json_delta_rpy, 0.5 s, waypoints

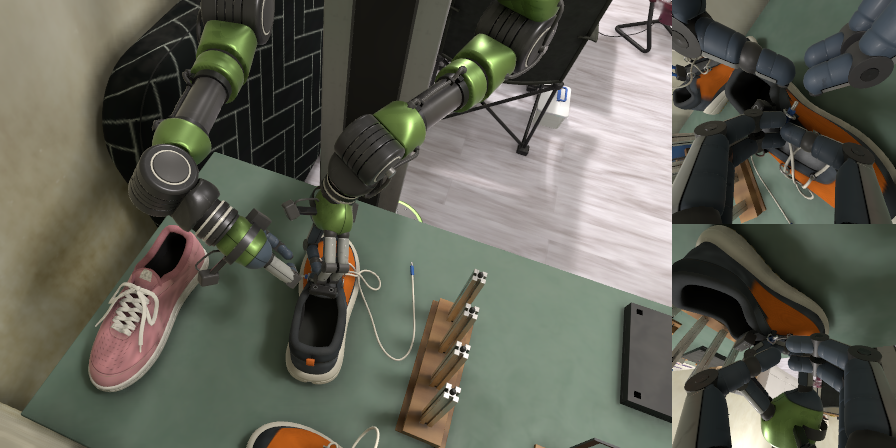R 471 -49 137, -24 48 -84, -64 -73 -24, 5, tips 0 -12 129, 12 11 130, -12 11 131. L 469 -3 107, 68 -2 -73, -61 -56 -56, 0, tips 0 5 129, 12 -7 132, -12 -4 131. Base. Camera 810 71 790, -55 -8 -83, -22 98 4

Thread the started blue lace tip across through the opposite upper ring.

{"right": {"position": {"x": 5.4, "y": 13.0, "z": -25.9}, "rotation": {"roll": -2.8, "pitch": -0.8, "yaw": -3.0}, "thumb": {"thumb_x": 0.0, "thumb_y": -0.2, "thumb_z": 0.1}, "index": {"index_x": 0.0, "index_y": 0.1, "index_z": -0.1}, "middle": {"middle_x": 0.0, "middle_y": -0.1, "middle_z": 0.1}}, "left": {"position": {"x": -0.1, "y": 0.2, "z": -0.1}, "thumb": {"thumb_x": 0.0, "thumb_y": -3.1, "thumb_z": -1.7}, "index": {"index_x": 0.0, "index_y": 3.8, "index_z": -2.3}, "middle": {"middle_x": 0.0, "middle_y": 2.5, "middle_z": -1.6}}, "base": {"forward": -0.1, "left": 0.2, "turn_left": 0.0}}
